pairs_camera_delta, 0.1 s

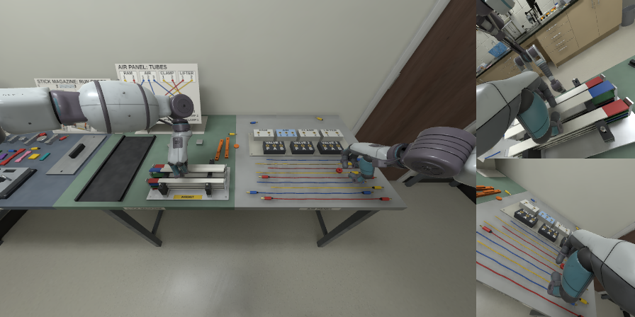R 401 51 580, 0 67 74, -1 -74 67, 11, tips 24 36 133, 26 80 135, 9 54 92. L -222 51 657, 1 67 74, -8 -74 67, 4, tips 25 -39 133, 28 -72 135, 9 -56 79. Base. Head 0 48. Camera 1436, 0 -67 -74

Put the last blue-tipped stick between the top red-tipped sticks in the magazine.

R: position x=+0 y=+0 z=+0 grip=+1 thumb thumb_x=+0 thumb_y=+0 thumb_z=+0 index index_x=+0 index_y=+0 index_z=+0 middle middle_x=+0 middle_y=+0 middle_z=+0 | L: position x=-1 y=+12 z=+12 rotation rx=-0.1 ry=-0.3 rz=+0.4 grip=-4 thumb thumb_x=+1 thumb_y=-8 thumb_z=-4 index index_x=+0 index_y=+4 index_z=-2 middle middle_x=+0 middle_y=+0 middle_z=+0 | base forward=+0 left=+0 turn_left=+0.0 | head pan=+0.0 tilt=-0.1
